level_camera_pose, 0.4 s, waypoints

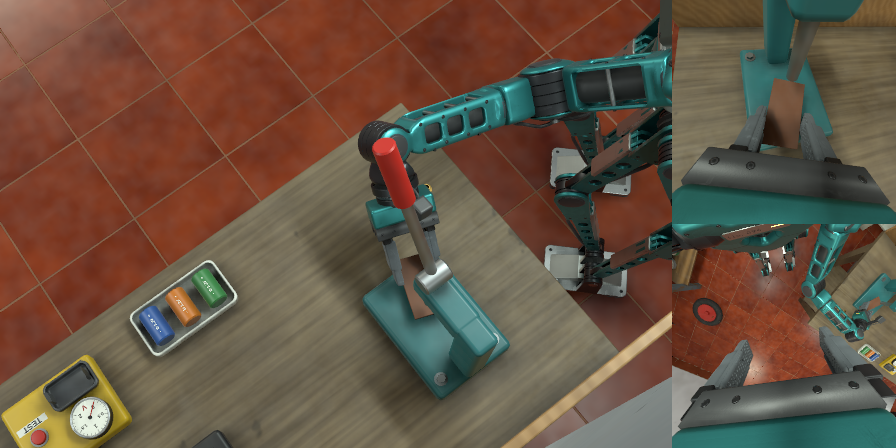R 264 826 794, 0 100 0, -14 0 -99, 94. L 55 1312 386, 22 67 -71, -96 0 -30, 49. Camera 1379, -5 94 33, 100 5 0
R566707448500600500486500401094 L514828346522567429404500470049

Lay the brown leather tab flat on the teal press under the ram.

L516832338522567429404500471037
